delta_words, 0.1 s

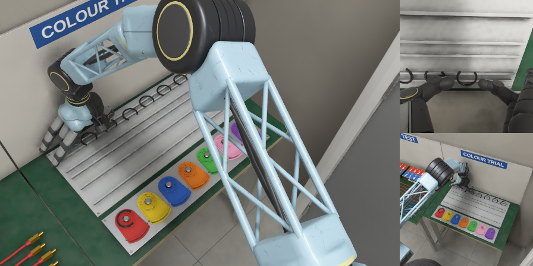R -278 934 641, -4 100 2, -75 -2 -67, 48, tips 0 -37 158, 30 124 157, 0 35 160, -30 124 157. Camera 951, 5 81 58, 100 -6 0

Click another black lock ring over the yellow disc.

R down 1 away 1 tipaway 0t500500500i500500500m500500500r500499501
